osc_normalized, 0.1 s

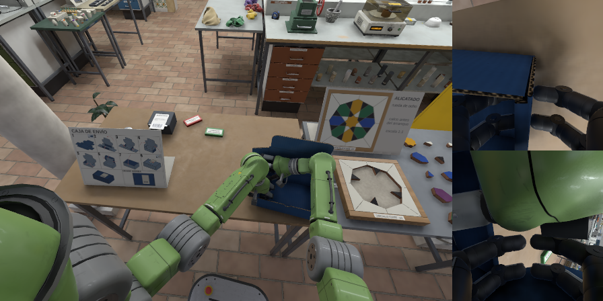R 579 -12 103, 16 80 -58, 3 59 81, 3, tips 18 -9 130, 18 11 130, -18 10 130, -18 -10 131. L 505 -39 22, 13 -18 -97, 5 98 -17, 9, tips 18 12 128, 18 -13 129, -18 -15 129, -18 11 129. Base. Camera 104 17 802, 60 14 -79, 22 -97 0

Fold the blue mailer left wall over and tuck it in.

[-0.005, -0.003, 0.005, 0.000, 0.000, 0.000, 0.78, 0.000, 0.000, 0.000, 0.000, 0.000, 0.000, 0.000, 0.000, 0.000, 0.000, 0.000, 0.000, 0.000, 0.000, 0.000, 0.000, 0.000, 0.000, 0.84, 0.000, 0.015, -0.001, 0.000, -0.007, 0.005, 0.000, 0.000, 0.000, 0.000, 0.008, 0.000, 0.000, 0.000, 0.000]
